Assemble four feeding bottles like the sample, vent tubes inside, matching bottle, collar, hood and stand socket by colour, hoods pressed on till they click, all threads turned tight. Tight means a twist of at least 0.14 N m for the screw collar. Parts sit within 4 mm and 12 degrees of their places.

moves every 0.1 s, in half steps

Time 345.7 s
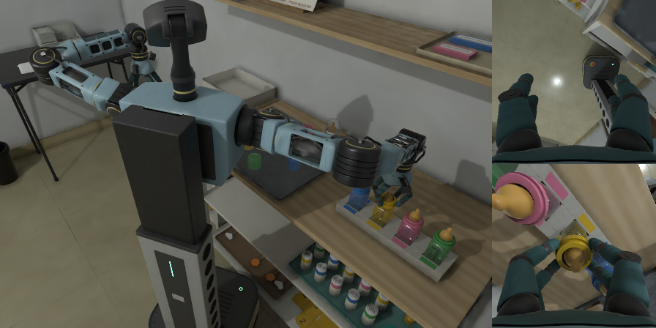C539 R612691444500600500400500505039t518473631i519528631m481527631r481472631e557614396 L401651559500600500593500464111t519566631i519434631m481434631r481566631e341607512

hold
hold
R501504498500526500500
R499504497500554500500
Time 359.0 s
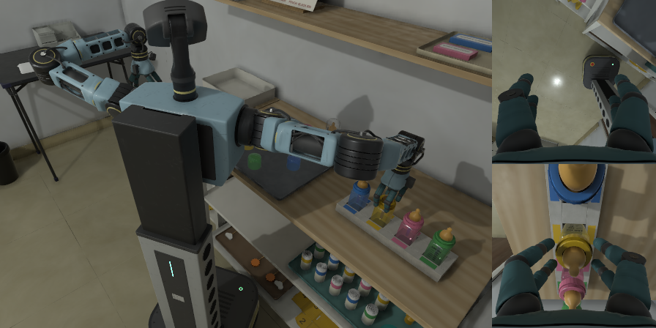C539 R612692444500600500568500573054t518465631i519535631m481535631r481465631e558611397 L401651559500600500593500464111t519566631i519434631m481434631r481566631e341607513

R499498497500362500500
R499498497500362500500e499514496
R500498500500362500500
R500500500500372500500
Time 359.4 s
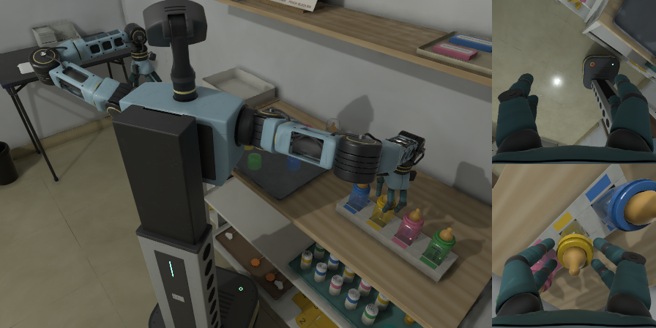C539 R612692444500600500493500600054t518465631i519535631m481535631r481465631e558613396 L401651559500600500593500464111t519566631i519434631m481434631r481566631e341607513

R500500500500390500500
R498500499500420500500
R498498499500456500500
hold
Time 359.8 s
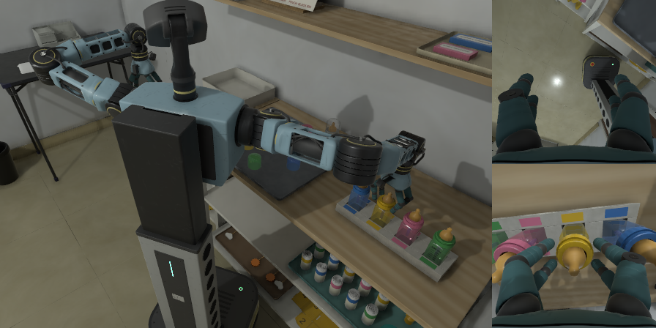C539 R612692444500600500443500582054t518465631i519535631m481535631r481465631e558614396 L401651559500600500593500464111t519566631i519434631m481434631r481566631e341607513

hold
Rt500505500i500495500m500495501r500505500
hold
Rt500505500i500495500m500495500r500505500
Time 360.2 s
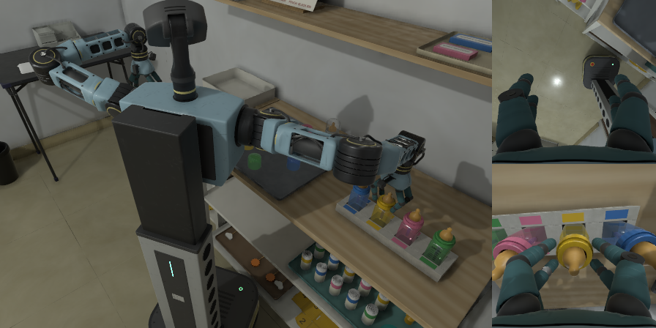C539 R612692444500600500442500582048t518468631i519532631m481533631r481468631e558613396 L401651559500600500593500464111t519566631i519434631m481434631r481566631e341607513

Rt500506500i500495500m500495500r500505500
Rt500506500i500495500m500495500r500505500
Rt500501500i500499500m500498500r500505500
Rt500504499i500494499m500494499r500505499
Rt500510497i500484496m500485496r500513497
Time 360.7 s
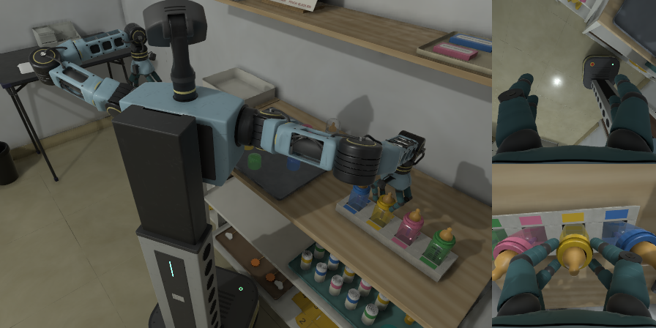C539 R612692444500600500442500582041t518472631i519530631m481529631r481472631e558613396 L401651559500600500593500464111t519566631i519434631m481434631r481566631e341607513

Rt500516495i500476493m500476493r500522493
Rt500511496i500482495m500482495r500516495
R498500499500512500500r500515496
R498500499500536500500t500510497
R498500499500568500500t500512497i500480494m500481494r500517495
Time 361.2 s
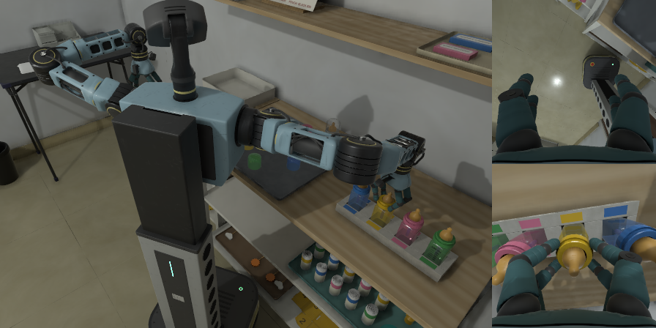C539 R612692444500600500452500588040t518473630i519529631m481529631r481473631e558613396 L401651559500600500593500464111t519566631i519434631m481434631r481566631e341607513

R498500499500598500500t500514497i500478494m500478494r500520494e500500500
R499500497500616500500t500515496i500476493m500476493r500522493
R499500497500624500500
R498500499500628500500
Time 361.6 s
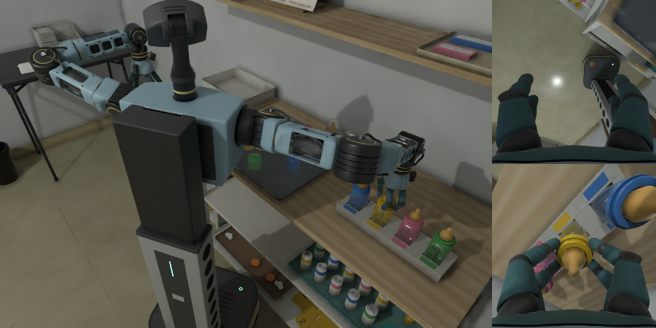C539 R612692444500600500517500598039t519473630i519529631m481528631r481473631e558613396 L401651559500600500593500464111t519566631i519434631m481434631r481566631e341607513

R498500499500628500500
R500500500500628500500
R501500498500628500500e504496506
R500500500500628500500
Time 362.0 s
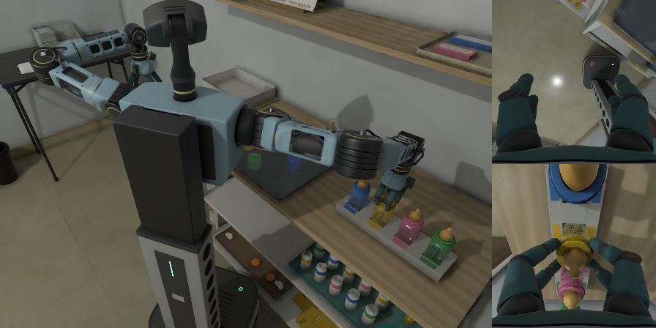C539 R612693444500600500581500559039t519473630i519529631m481528631r481473631e558611397 L401652559500600500593500464111t519566631i519434631m481434631r481566631e341607513

R498500499500628500500
R498500499500626500500
R499500497500626500500
R501500498500628500500e501494503
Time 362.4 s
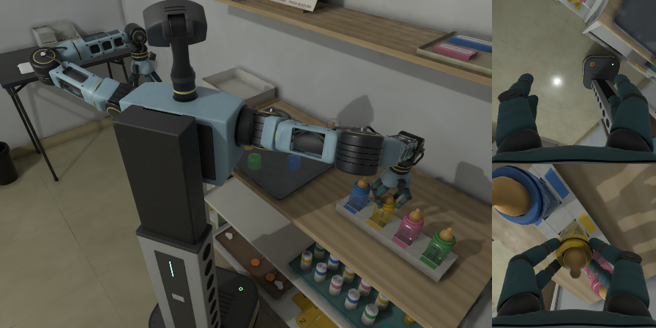C539 R612693444500600500599500488039t519473630i519529631m481528631r481473631e558609398 L401651559500600500593500464111t519566631i519434631m481434631r481566631e341607513

R501500498500628500500
R500500500500628500500
R498500499501628498500
R498500499501628498500
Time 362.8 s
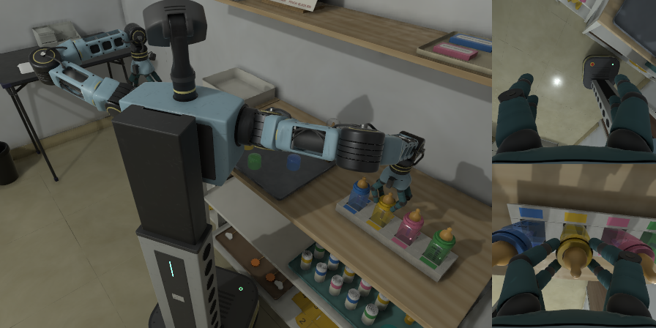C539 R612693444500600500563500423039t519473630i519528631m481528631r481473631e559608399 L401651559500600500593500464111t519566631i519434631m481434631r481566631e341607513

R499500497501628498500
R501500498500618500500
R501500498500602500500e501494504
R500500500500574500500
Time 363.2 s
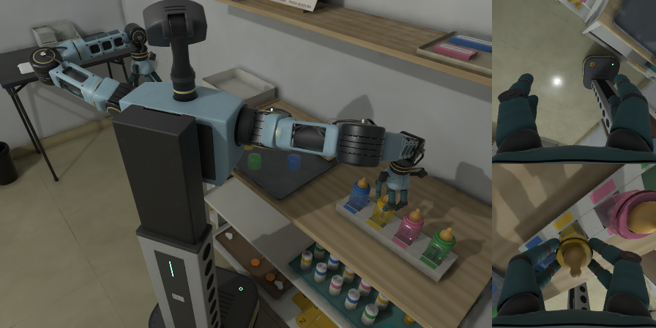C539 R612693444500600500501500400039t519473630i519528631m481528631r481473631e559606400 L401652559500600500593500464111t519566631i519434631m481434631r481566631e341607513

R499500497500542500500
hold
hold
hold
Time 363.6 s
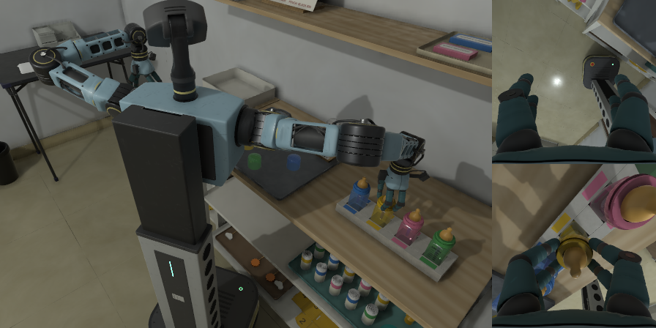C539 R612693444499600500490500401039t519473630i519528631m481528631r481473631e559605400 L401652559500600500593500464111t519566631i519434631m481434631r481566631e341607513

R499500497501524498500
R499500497501546498500
R498500499500562500500
R500500500500564500500
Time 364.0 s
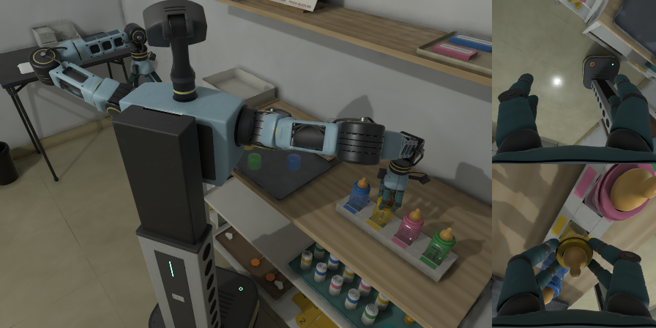C539 R612693444500600500467500405039t519472630i519527631m481528631r481474630e559605401 L401652559500600500593500464111t519566631i519434631m481434631r481566631e341607513

R501500498500550500500
hold
R499498497500516500500
hold
hold
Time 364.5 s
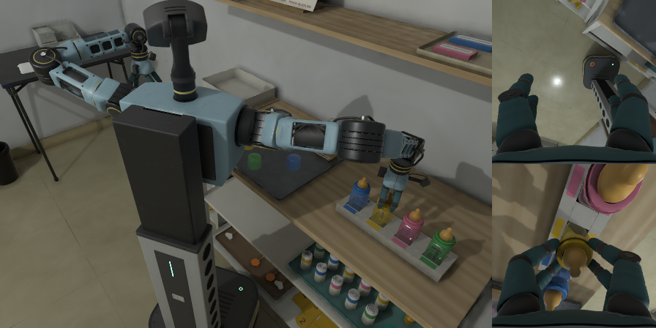C539 R612693444500600500456500410038t519473630i519527631m481528631r481474631e559604401 L401651559500600500593500464111t519566631i519434631m481434631r481566631e341607513

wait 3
R499498496
hold
hold
R499498496500506500500
R499498496500504500500t500511498i501483495m501482495r501516496
R499498496500504500500t500504500i500494499m500494499r500506499
Rt500499500i500501500m500501500r500499500
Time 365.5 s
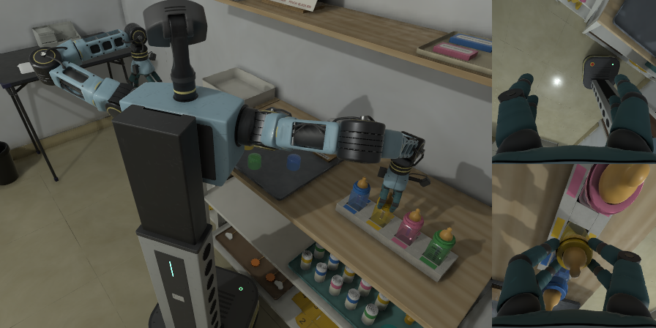C539 R612693444500600500457500409039t519472631i519527631m481528631r481473631e559604401 L401652559500600500593500464111t519566631i519434631m481434631r481566631e341607513

Rt500497500i500503500m500503500r500497500
Rt500496500i500505500m500505500r500495500
R501500498t500493500i500508500m500507500r500492500
Rt500493500i500507500r500492500
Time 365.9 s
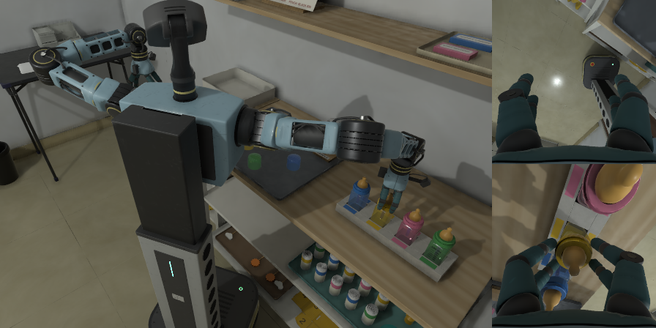C539 R612693444500600500455500411049t519467631i519532631m481532631r481468631e559604401 L401652559500600500593500464111t519566631i519434631m481434631r481566631e341607513

Rt500496500i500504500r500495500
R498496499t500499500r500498500
R498478499t500501500
R498456499
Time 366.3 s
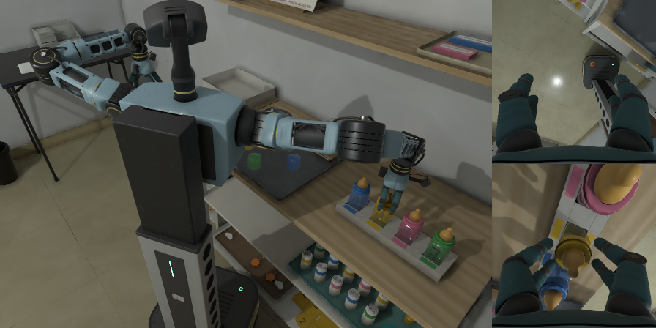C539 R612692444500600500454500411057t519463631i519536631m481536631r481464631e559604401 L401651559500600500593500464111t519566631i519434631m481434631r481566631e341607513

R498426499500498500500
R494406504500492500500e474484483
R478404522500480500500
R457418547500466500500
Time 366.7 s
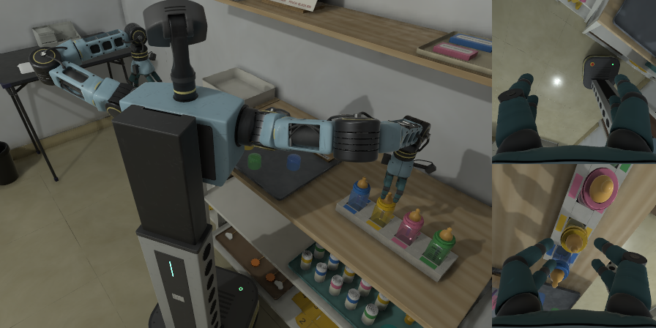C539 R611678445500600500458500409056t519464631i519536631m481536631r481464631e555601399 L401651559500600500593500464111t519566631i519434631m481434631r481566631e341607513

R437450570500456500500
R426478585500450500500
R419504594499450502500
R417516595501450503500
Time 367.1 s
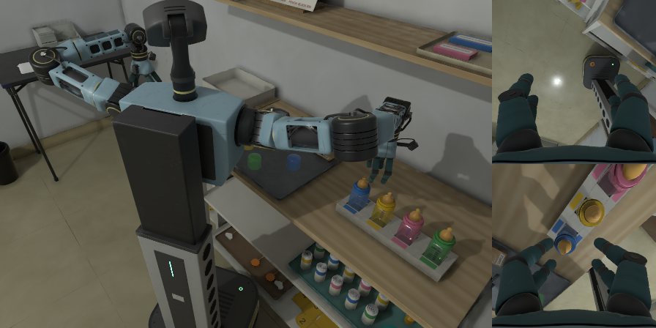C539 R600672458501600499484500401056t519464631i519536631m481536631r481464631e555600399 L401652559500600500593500464111t519566631i519434631m481434631r481566631e341607513

R413522592501450503500
R412522589501450503500
R410522589502450501500
R408524588502452501500e552538542
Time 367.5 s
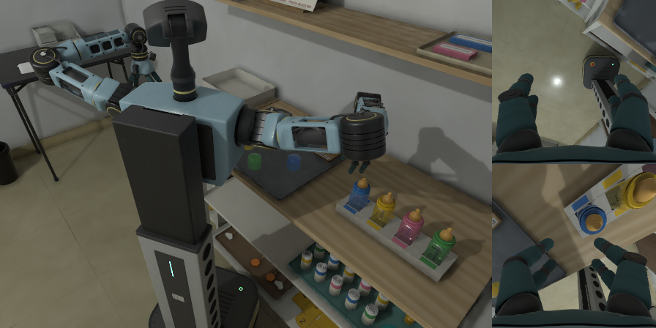C539 R586676474500600499513499401056t519464631i519536631m481536631r481464631e561602404 L401651559500600500593500464111t519566631i519434631m481434631r481566631e341607513

R407524585502452501500
R406522583502452501500
R405522579501450503500
R403522578501450503500
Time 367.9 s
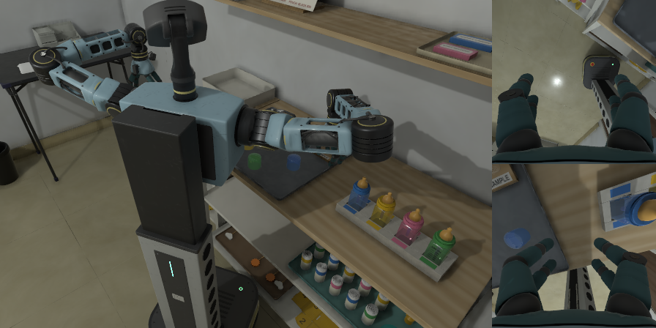C539 R570680489501600499541499409056t519464631i519536631m481536631r481464631e571611414 L401652559500600500593500464111t519566631i519434631m481434631r481566631e341607513

R400522575501450503500
R399522572502452501500
R397522570502452501500
R396522567502452501500
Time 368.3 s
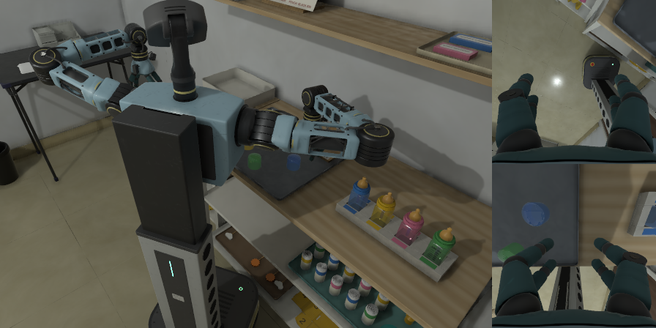C539 R553684502500600499566499425056t519464631i519536631m481536631r481464631e580628431 L401652559500600500593500464111t519566631i519434631m481434631r481566631e341607512

R393522564502452501500e502604623
R392522562502452501500
R390520561502452501500
R390522559502452501500
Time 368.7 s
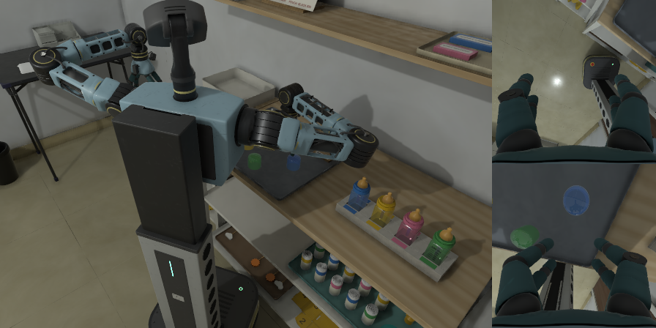C539 R535688513500600499585500447056t519464631i519536631m481536631r481464631e579645452 L401652559500600500593500464111t519566631i519434631m481434631r481566631e341607512

R391524557502452501500
R392530553502450501500
R399540547502450501500
R411550541502452501500
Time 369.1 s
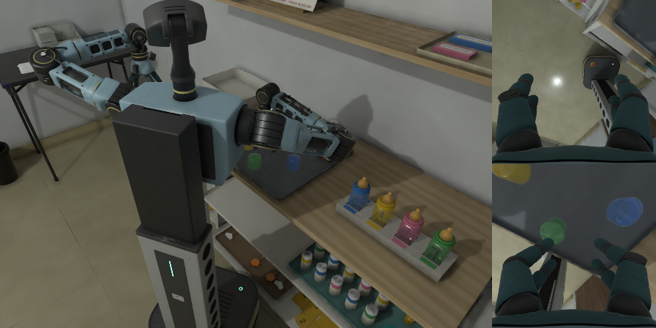C539 R516693523501600500596499474056t519464631i519536631m481536631r481464631e570656472 L401652559500600500593500464111t519566631i519434631m481434631r481566631e341607512

R438554528501452503500
R465552516501454503500
R485536506501468503500
hold
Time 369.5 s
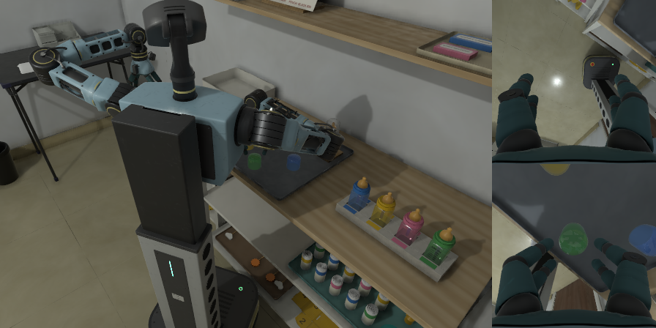C539 R508701528500600500600500500056t519464631i519536631m481536631r481464631e565660478 L401652559500600500593500464111t519566631i519434631m481434631r481566631e341607512

hold
hold
R501498496500500500500
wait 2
R503500499
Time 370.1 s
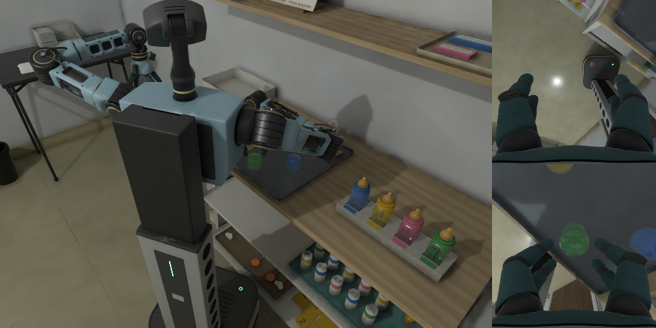C539 R508702527500600500600500502056t519464631i519536631m481536631r481464631e565660478 L401652559500600500593500464111t519566631i519434631m481434631r481566631e341607512

hold
R502510501
R502526501
R502542501e500506494
